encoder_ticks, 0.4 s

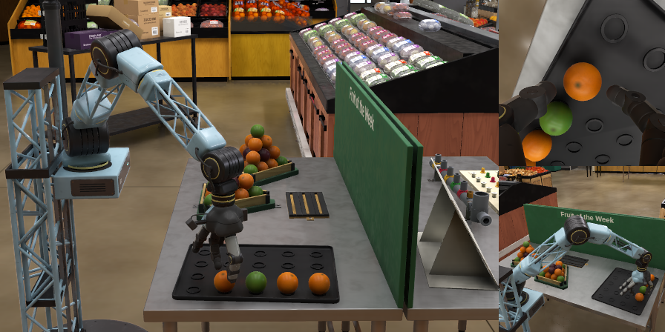R joints 67 47 19 83 -17 53 -156, 508 -633 72, 0 -1 -100, -39 92 -1, 63, tips 0 -44 176, 30 124 157, 0 42 179, -30 123 158. Torso joints 487. Base. Camera 487 -2325 845, 5 96 -28, 100 -5 -1
2806,2577,2263,2990,1853,2653,272,63,0,-44,176,30,124,157,0,42,179,-30,123,158,487,0,0,2048

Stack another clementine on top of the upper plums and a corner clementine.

2802,2600,2256,2995,1847,2626,281,38,0,-37,176,30,124,158,0,32,179,-30,125,157,487,0,0,2048
